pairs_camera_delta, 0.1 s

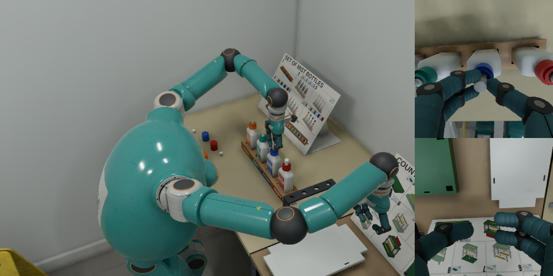R 477 254 1289, 8 78 63, -37 -56 74, 22, tips 0 -20 129, 12 19 131, -12 19 130. L 261 29 1706, 6 73 68, 25 65 -72, 6, tips 0 11 144, 12 -11 146, -12 -13 146. Base. Camera 2078, -8 -77 -63

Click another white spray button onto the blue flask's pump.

R: position x=+0 y=+0 z=+0 grip=+1 thumb thumb_x=+0 thumb_y=-1 thumb_z=+0 index index_x=+0 index_y=+0 index_z=+0 middle middle_x=+0 middle_y=+0 middle_z=+0 | L: position x=+0 y=-2 z=-2 rotation rx=+0.0 ry=+0.0 rz=+0.1 grip=+5 thumb thumb_x=+0 thumb_y=+3 thumb_z=+0 index index_x=+0 index_y=-4 index_z=+0 middle middle_x=+0 middle_y=-4 middle_z=+0 | base forward=+0 left=+0 turn_left=+0.0
